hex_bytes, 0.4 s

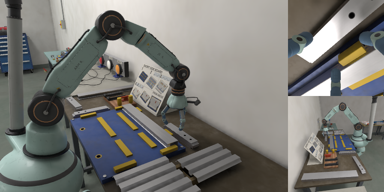R 147 496 903, -1 100 0, -68 -1 -73, 76, tips 0 -46 146, 40 23 147, -40 23 146. Base. Camera 1347, -1 37 93, 100 1 0

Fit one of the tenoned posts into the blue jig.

8AB7E78118047FCB0B75C800800800800800800800800800800800800
